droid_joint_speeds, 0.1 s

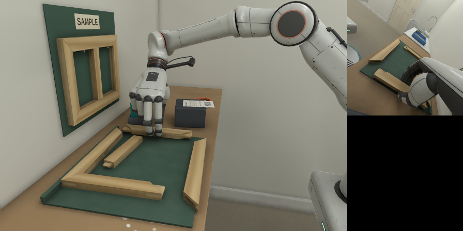R joints 14 41 64 0 110 -151, 670 -23 834, 0 2 -100, -12 99 2, 28, tips 22 41 177, 34 91 178, 9 91 178, -14 61 80, -31 60 72. Torso joints 328. Base. Camera 399 649 1148, 29 -89 -35, -95 -31 2

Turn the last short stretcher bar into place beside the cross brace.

[-0.01, 0.04, -0.04, 0.00, -0.01, 0.01, 0.90, 0.000, 0.000, 0.000, 0.000, 0.000, 0.000, 0.000, 0.000, 0.000, 0.000, 0.000, 0.000, 0.000, 0.000, 0.000, 0.000, 0.000, 0.000, 0.00]
